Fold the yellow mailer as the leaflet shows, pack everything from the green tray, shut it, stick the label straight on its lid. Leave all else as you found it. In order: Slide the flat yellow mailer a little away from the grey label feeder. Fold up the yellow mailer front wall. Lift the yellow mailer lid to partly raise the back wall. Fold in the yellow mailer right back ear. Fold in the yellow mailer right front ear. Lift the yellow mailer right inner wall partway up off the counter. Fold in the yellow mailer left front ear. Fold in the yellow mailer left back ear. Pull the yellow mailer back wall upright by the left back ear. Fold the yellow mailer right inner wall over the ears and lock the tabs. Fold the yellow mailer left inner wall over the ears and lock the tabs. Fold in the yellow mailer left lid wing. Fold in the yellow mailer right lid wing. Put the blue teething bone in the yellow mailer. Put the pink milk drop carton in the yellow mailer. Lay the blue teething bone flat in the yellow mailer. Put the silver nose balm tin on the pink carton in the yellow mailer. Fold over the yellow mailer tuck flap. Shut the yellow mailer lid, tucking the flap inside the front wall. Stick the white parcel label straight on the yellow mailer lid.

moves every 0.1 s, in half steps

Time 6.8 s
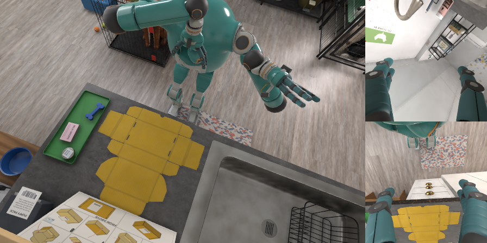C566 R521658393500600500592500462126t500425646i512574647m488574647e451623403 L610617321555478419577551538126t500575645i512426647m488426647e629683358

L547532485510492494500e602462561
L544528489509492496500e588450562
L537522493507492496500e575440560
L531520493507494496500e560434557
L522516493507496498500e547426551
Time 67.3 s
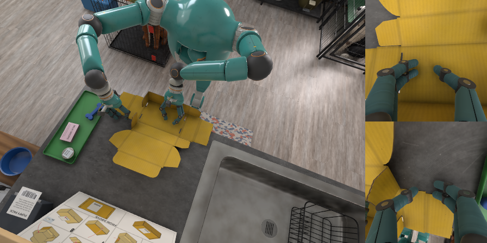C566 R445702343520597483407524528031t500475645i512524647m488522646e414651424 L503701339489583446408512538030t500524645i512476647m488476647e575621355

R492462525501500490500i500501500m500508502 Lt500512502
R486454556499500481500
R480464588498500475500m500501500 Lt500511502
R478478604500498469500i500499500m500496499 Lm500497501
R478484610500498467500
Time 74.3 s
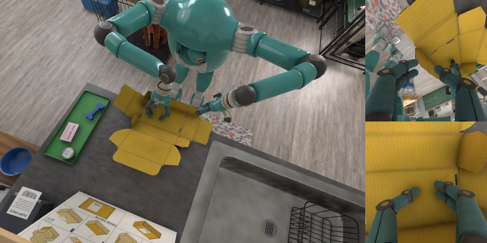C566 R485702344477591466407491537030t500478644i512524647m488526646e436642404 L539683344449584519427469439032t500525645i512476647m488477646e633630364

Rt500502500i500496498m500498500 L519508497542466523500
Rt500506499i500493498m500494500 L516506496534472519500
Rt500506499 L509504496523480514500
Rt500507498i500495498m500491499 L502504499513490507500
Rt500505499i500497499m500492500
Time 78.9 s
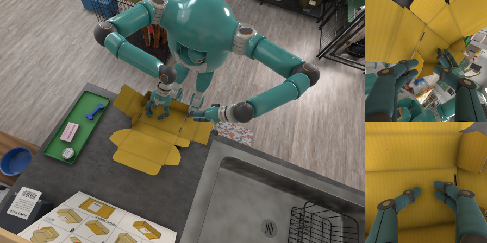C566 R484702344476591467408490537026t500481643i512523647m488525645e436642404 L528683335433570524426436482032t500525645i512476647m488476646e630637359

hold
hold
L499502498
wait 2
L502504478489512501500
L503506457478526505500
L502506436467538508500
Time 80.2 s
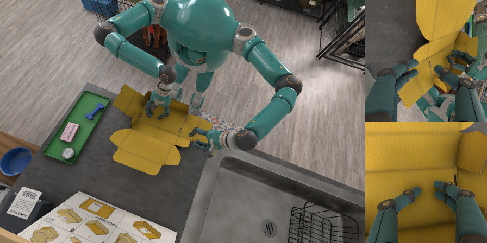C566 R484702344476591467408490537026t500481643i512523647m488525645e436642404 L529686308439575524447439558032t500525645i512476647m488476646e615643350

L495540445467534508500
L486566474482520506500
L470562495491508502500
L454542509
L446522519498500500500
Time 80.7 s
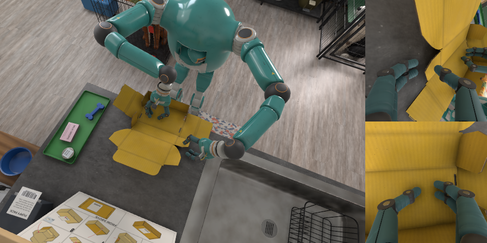C566 R484702344476591467408490537026t500481643i512523647m488525645e436642404 L522698304440577522457446572032t500525645i512476647m488476646e607650347

L450508526498502500500
L478498540493510502500
L506494549488514505500e544484513
L514482543502498500500
L502472533520476493500
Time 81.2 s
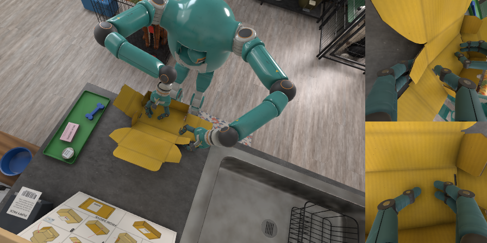C566 R485702344476591467408490537026t500481643i512523647m488525645e436642404 L519696315440577522458446573033t500525645i512476647m488475647e611648348

Rt500494502 L490470524530462489500
L482476522534458488500m500502500
L477480519534458488500m500503500
L471484517534458488500
L468490512534458488500
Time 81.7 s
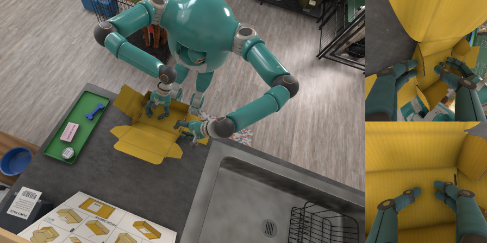C566 R484702344476591467408490537026t500481643i512523647m488525645e436642404 L513690321440577522431436533033t500525645i512476647m488475647e610642349

L468496511534458488500m500504499e474480497
L467502508532460489500
L463506509527466490500m500501500
L456520511516480494500i500502499m500499500
L450524510i500503499
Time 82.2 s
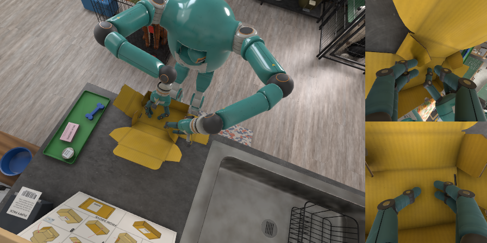C566 R484702344476591467408490537026t500481643i512523647m488525645e436642404 L503692324440577522421439498032t500525645i512475646m488477646e603639348

L458528502
L474524496500500500500i500502500m500499500
L502506492
L527486492i500500501
L546476491493508502500i500499501
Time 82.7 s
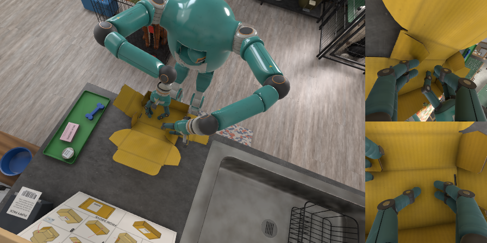C566 R484702344477591467408490537026t500481643i512523647m488524645e436642404 L502693324440577522421438499031t500525645i512478646m488476646e600640347

L554476489486520505500i500498501
L549486488481532503500
L535496486478536497500i500499500e501494502
L518504488489532479500
L506508491503524457500
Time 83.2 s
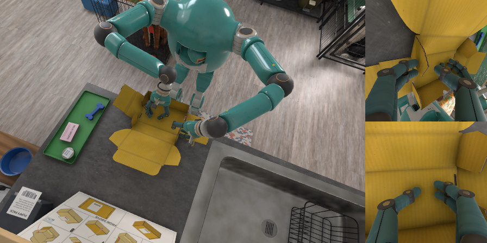C566 R484702344476591467408490537026t500481643i512523647m488525645e436642404 L512690321449582525422444527032t500525645i512476647m488476646e603638348

L498508491510516445500
L494510492513510441500
Rt500495502 L493510494511508447500
L493510494512506453500
L495508495511506457500
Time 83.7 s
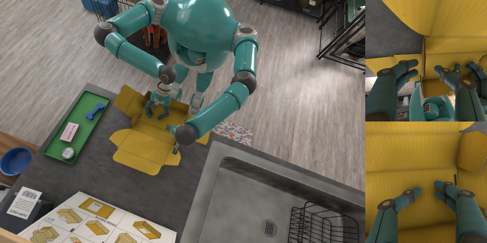C566 R484702344476591467408490537026t500481643i512523647m488525645e436642404 L513693320499592540407485533032t500525645i512476647m488476646e569639349

L497510497509504463500
L496506499504502476500
hold
L501500496
hold
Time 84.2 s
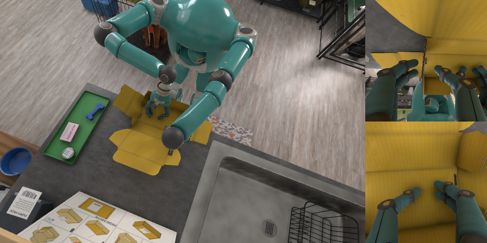C566 R484702344476591467408490537026t500481643i512523647m488525645e436642404 L513693320513590542406497534032t500525645i512476647m488476646e549647355

hold
L501502496496500501500t500495500i500505500m500505500
L504500499493500502500
Lt500495500i500505500
L500500500t500495500i500505500m500505500
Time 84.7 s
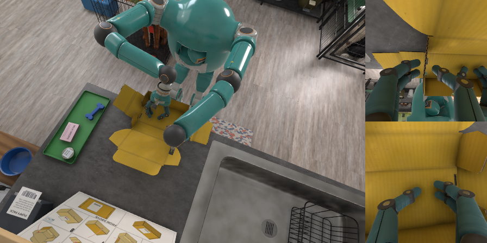C566 R485702344476591467408490537026t500481643i512523647m488525645e436642404 L513693320512591539406498534022t500520645i512481647m488481646e555643353

Rt500494502 Lt500495500i500505500m500505500
Lt500495500i500505500m500505500
Lt500495500i500505500m500505500
Lt500495500i500505500m500505500
Lt500495500i500505500m500505500
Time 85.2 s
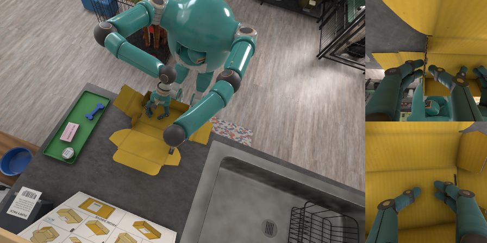C566 R484702344477591467408490537026t500481643i512523647m488525645e436642404 L513693320512591539406498534008t500512645i512488647m488488647e555643353

Lt500495500i500506500m500505500
Lt500495500i500506500m500505500
L500502498498500501500t500495500i500506500m500505500
L501502502489500503500t500499500i500502499m500501500
L504502507480498507500t500488494i500510495m500508496
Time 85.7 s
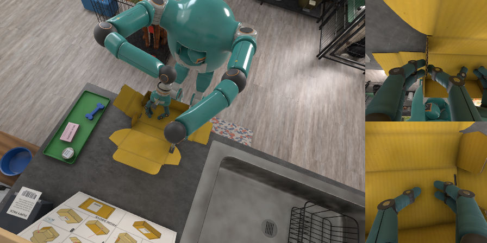C566 R484702344477591467408490537026t500481643i512523647m488524645e436642404 L513693321510594534406498534000t500509646i512492648m488492647e560640352

L505504512473498510500t500478487i500519490m500517491
L506506516468500512500t500471480i500525486m500523487
L507506520463500515500t500472481i500524487
L509510521457500516500
L509512523454498517500
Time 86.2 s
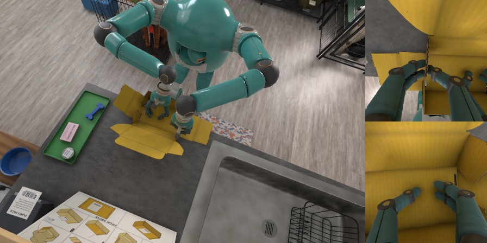C566 R484702344477591467408490537026t500481643i512523647m488524645e436642404 L515694325498600498406498534000t500507645i512493647m488493646e583626351

L507516522454498517500i500524487
L507520522454500517500e546464520
L507522520452500517500
L506524518455500515500
L505528514464500513500
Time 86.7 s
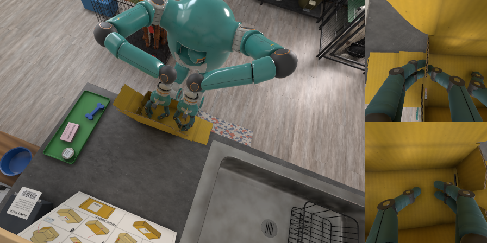C566 R484702344477591467408490537026t500481643i512523647m488524645e436642404 L516698330483588456406498534000t500507644i512493647m488493646e594617356

L502528509475500510500
L499526504488500505500
L498524500
L499520496
hold
hold
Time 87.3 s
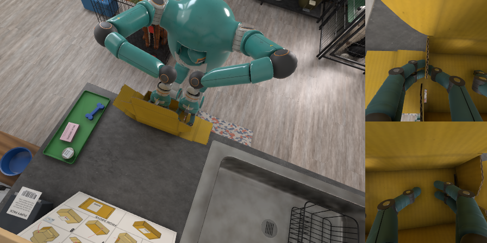C566 R484702344476591466408490537026t500481643i512523647m488524645e436642404 L516700331479583448406497534000t500507644i512493646m488493646e594618355

R502498509
R504470517
R504430524
R505408536499500498500i500501500m500499501 L499520496502500499500
R507432562500498494500m500499500
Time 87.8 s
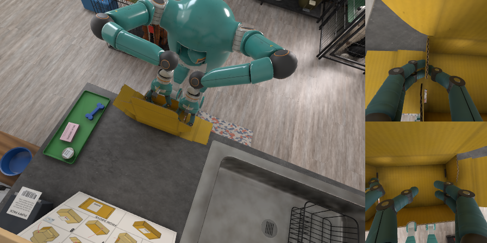C566 R486687352478592466407491536032t500476645i512524647m488525647e435636407 L516700331478582447406497534000t500507644i512493646m488493646e594618355

R504472550
hold
hold
R499502498500500500500 L499502498500500500500
hold
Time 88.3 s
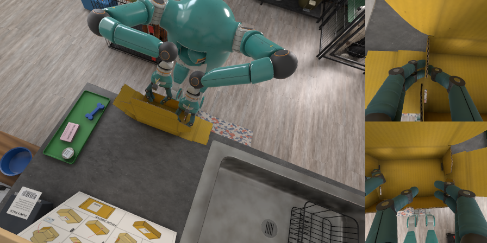C566 R487686357480592466407493536032t500476645i512524647m488524646e432633410 L516700331478582447406497534000t500507644i512493646m488493646e595618356

hold
hold
hold
R503496519500500498500
R505490545501498496500 L500506498
R505490576500498492500
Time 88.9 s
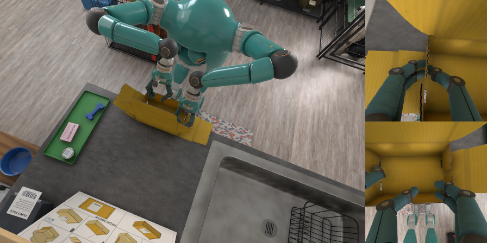C566 R487684361482592466407494535032t500476645i512524647m488524646e430632412 L516700331478582447406497534000t500507644i512493646m488493646e595618356

R505500592499498489500
R504532567
R501560527501500496500
R495560495
R489542477
